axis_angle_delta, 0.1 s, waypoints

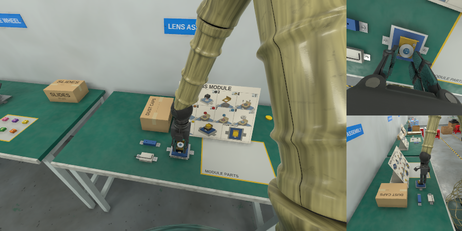R 576 -169 66, 0 0 -100, -45 -90 0, 37. Base. Camera 132 -22 667, 73 -19 -65, -25 -97 0

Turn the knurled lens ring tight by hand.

position: -0.1 -1.3 0.0; rotation: 0.00 0.00 1.00 39.4
base: 0.0 0.0 0.0
